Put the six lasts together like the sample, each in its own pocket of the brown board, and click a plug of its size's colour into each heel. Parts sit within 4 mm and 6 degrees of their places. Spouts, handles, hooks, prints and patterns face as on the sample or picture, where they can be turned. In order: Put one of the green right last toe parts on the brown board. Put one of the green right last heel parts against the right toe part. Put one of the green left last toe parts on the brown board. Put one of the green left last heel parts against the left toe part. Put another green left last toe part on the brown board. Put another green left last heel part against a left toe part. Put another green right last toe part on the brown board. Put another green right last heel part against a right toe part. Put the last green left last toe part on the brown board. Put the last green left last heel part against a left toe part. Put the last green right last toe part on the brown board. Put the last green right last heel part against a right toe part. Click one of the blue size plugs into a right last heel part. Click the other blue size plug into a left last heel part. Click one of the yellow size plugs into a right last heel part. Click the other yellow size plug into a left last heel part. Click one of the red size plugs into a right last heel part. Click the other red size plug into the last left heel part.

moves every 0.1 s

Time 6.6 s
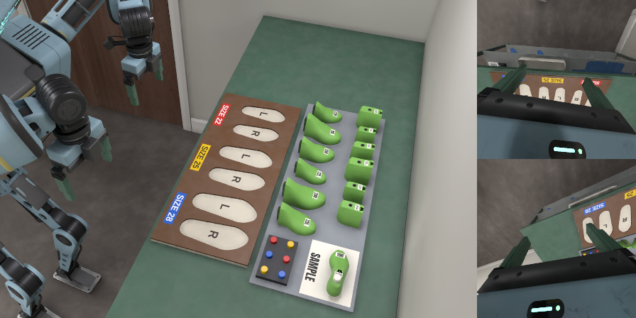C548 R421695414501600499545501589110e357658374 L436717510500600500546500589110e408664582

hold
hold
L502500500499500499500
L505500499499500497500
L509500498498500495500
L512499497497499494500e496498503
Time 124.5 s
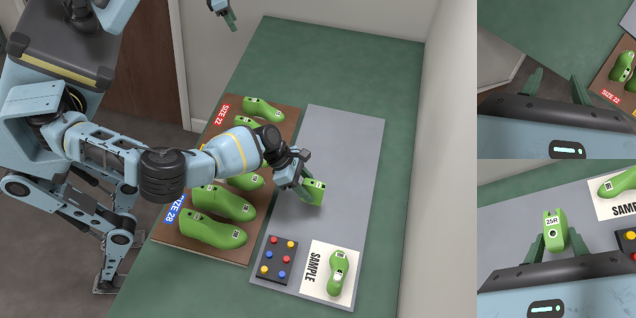C548 R548756453565574480470501405047e459694415 L497729613543590500504499400053e417695662

R451492521e490491486
R452493521e492490490
R452493521e494491493
R451492521e496494495
R451492521e497494499
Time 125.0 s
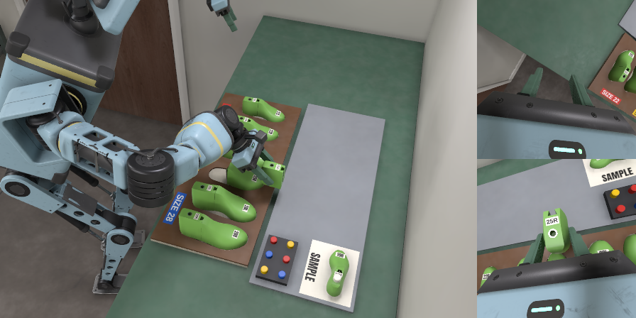C548 R522752465565573480470501405047e455690409 L497729613543590501504499400053e417695662

R452492521e500493502
R452492521e502494504
R452492521e505495509
R452493521e508496513
R457493519e509495515
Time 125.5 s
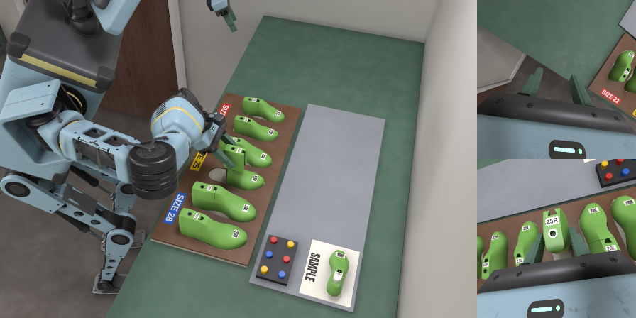C548 R496748476565573480470501405047e456687412 L497729613543590501504499400053e418695662

R464496516e510497517
R478501510499500500500e508500513 Le499500500
R490507505e506504508
R495509501e503506505
R499503501e501500502
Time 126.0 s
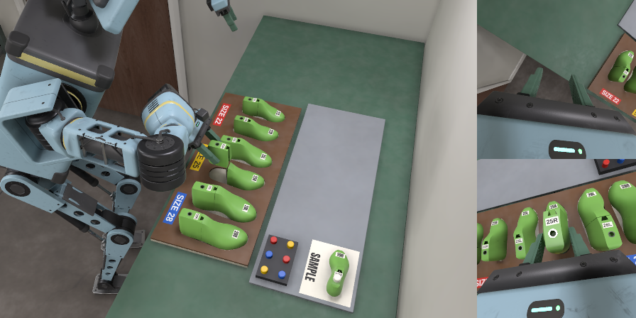C548 R487750480565573480470500405047e460687417 L497730613543591501504499400053e417695662

R499503501
hold
hold
hold
R499505500
R499510500
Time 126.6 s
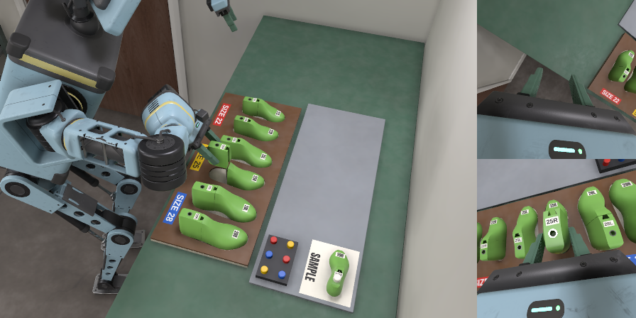C548 R487750480565573480470500405047e460688418 L497729613543590501504499400053e418696662

R500514500500500499500
R500516500
R500519500
R501522500
R501520500e503509504
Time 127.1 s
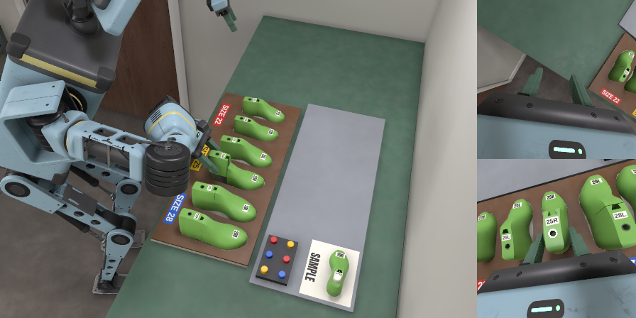C548 R487760480565573480470501405047e462695419 L497729613543590501504499400053e418696662

R500517500
R500513500
R500510500
R500505500
hold
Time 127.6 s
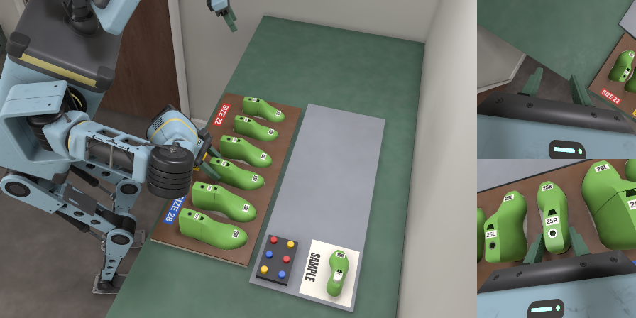C548 R487767480565573480470501405047e463698420 L497729613543590501504499400053e417695662

hold
R500501500500500500513
hold
hold
hold
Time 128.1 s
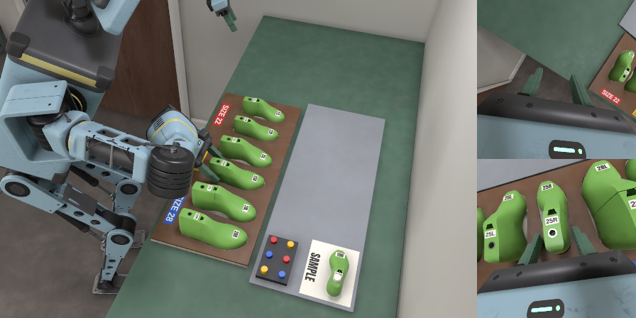C548 R487767480565573480470501405060e463698420 L497729613543590501504499400053e417695662

R500496500
R500488500
R501475497
R504462493e490475485
R507462487500499501472e484473479 Le501500500
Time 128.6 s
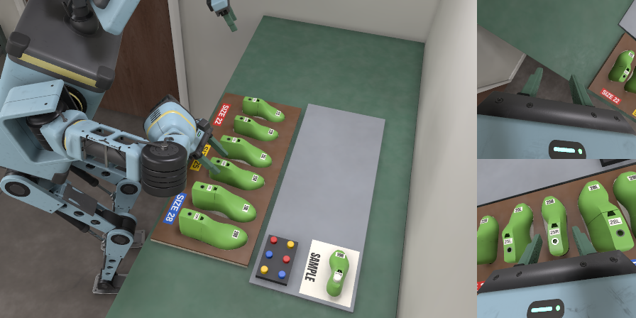C548 R489754478566573480470501405060e460692417 L497729613543590500504499400053e417695662

R510473481500496502500e478481472
R513485476500493504500 Le500499501
R514494473500489506500
R516501468500486508500e461502460
R520502463500485507500e458504462
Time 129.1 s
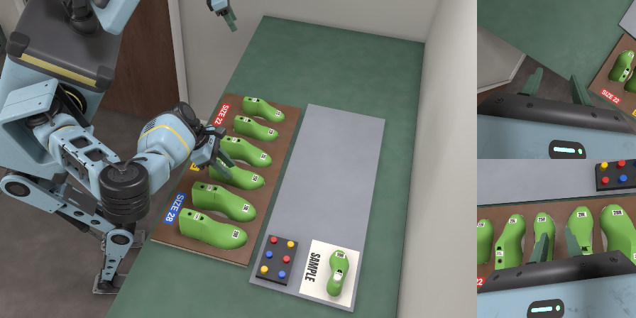C548 R496749463560579491488498401032e444687398 L497729613543590500504499400053e417695662

R521506458499485507500e459507467
R522507455499485507500e463508474
R523506455500485507500e469509480
R522506455499485507500e477505487
R521507456499485507500
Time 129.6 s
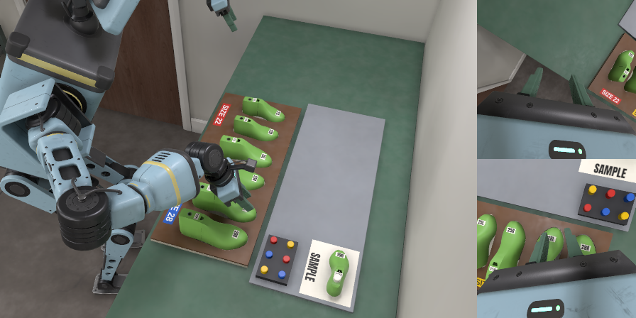C548 R508753438549587505517497401032e425691385 L497730613543590501504499400053e417695662

R522506455499485507500
R522505455499485507500
R521506456499485507500
R518506463499486506500
R514505472499489504500
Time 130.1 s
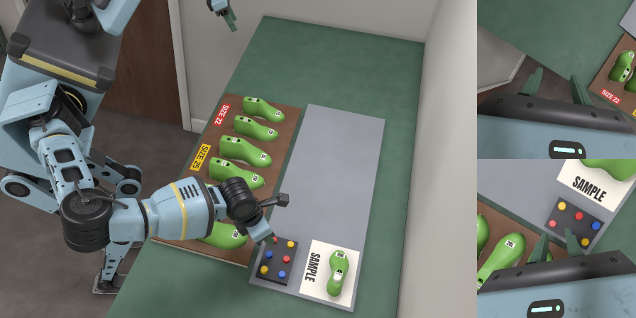C548 R518756417535592515540500408032e426693385 L497729613543590501504499400053e417695662

R508505483499493503500
R504508491
R502508496
R501507497
R501504499
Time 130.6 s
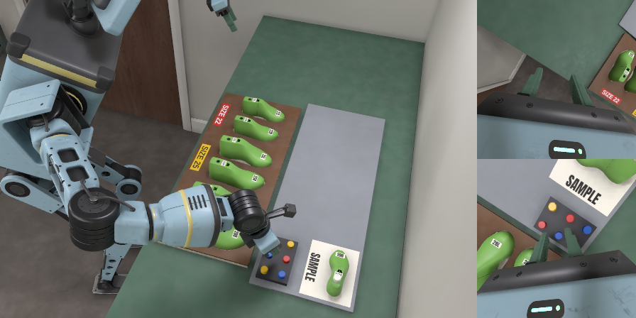C548 R521760412532593516546500411032e429694387 L497729613543590501504499400053e417695662

hold
hold
hold
R500508499e502499500
R500516499499500500500e504500501
R500519500
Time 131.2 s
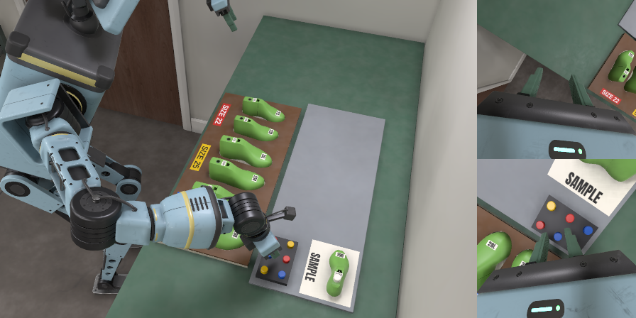C548 R521763412532593516546500411032e430694387 L497729613543590501504499400053e417695662

R500516500
R500508500
hold
hold
R500500500500500500468
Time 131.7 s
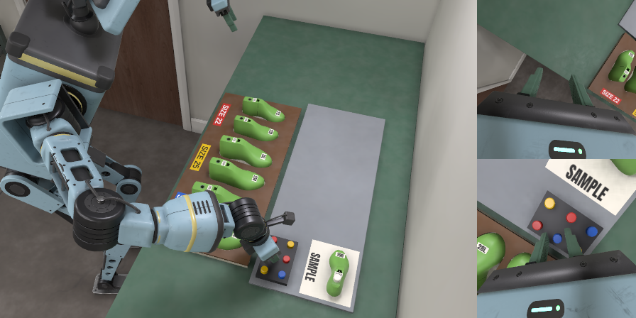C548 R521768412532594516546499411031e431695387 L497729613543590501504499400053e417695662

hold
hold
hold
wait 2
R500492500
R499483500
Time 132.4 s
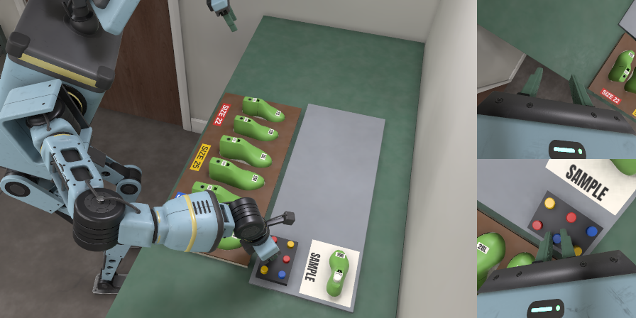C548 R521767412532594516546499411017e430695387 L497729613543590501504499400053e417695662

R494473503
R486469507
R472474512500500501500
R460483518
R455489520
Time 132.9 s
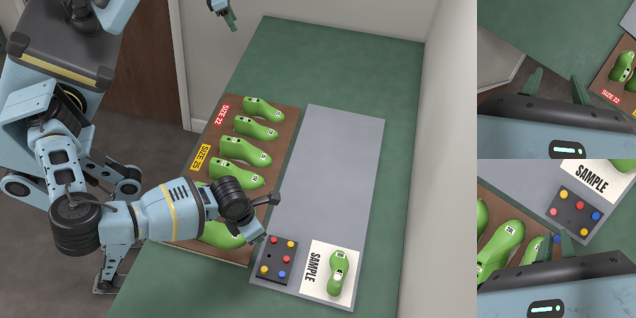C548 R509753417532594515546499411017e420693382 L497729613543590500504499400053e417695662

R454490521
R454490521501499501500
R454490521
R454490521
R455491520
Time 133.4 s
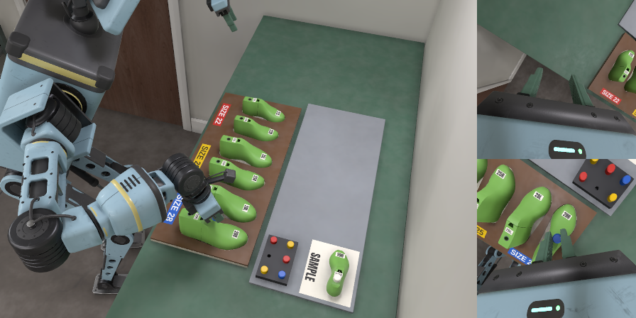C548 R484747428532594515546499411017e402699377 L497729613543590500504499400053e417695662

R461493518
R469497514
R481503508
R492508503
R498508502
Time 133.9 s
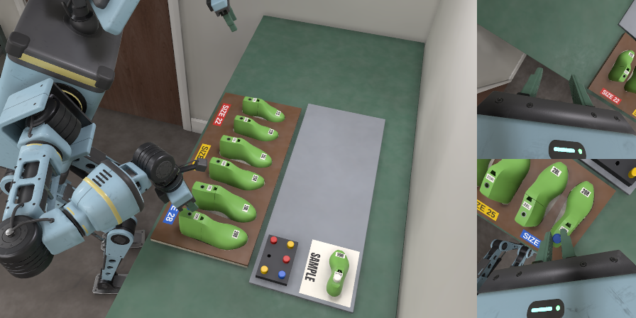C548 R470747434531594516546499411017e394702376 L497729613543590501504499400053e417695662

R499505501
hold
R500501500
hold
hold
R499503499
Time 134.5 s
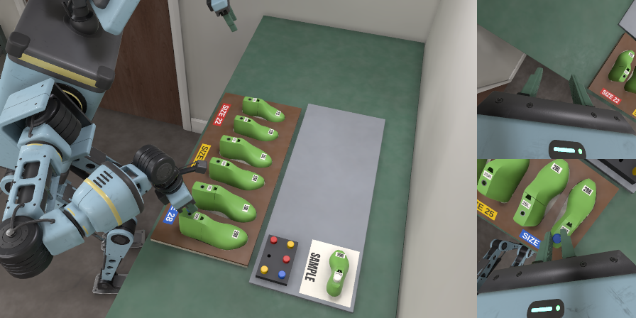C548 R470748434531594516546500411017e394702376 L497729613543590501504499400053e417695662

R499505498
R499506498499500499500
R499507499
R499507500500500500500
R500506500
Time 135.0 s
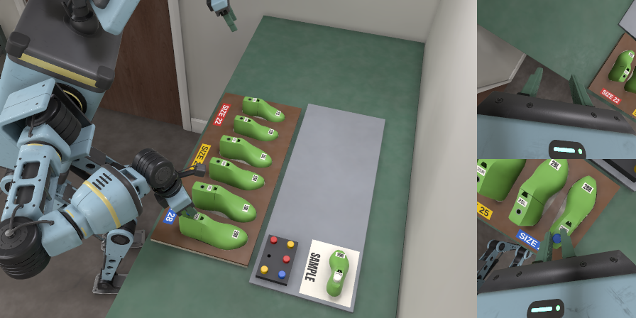C548 R470751434532593515546498411017e393703376 L497729613543590501504499400053e417695662

R500505500
R500504500
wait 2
R500508500
R500513500
R500516500
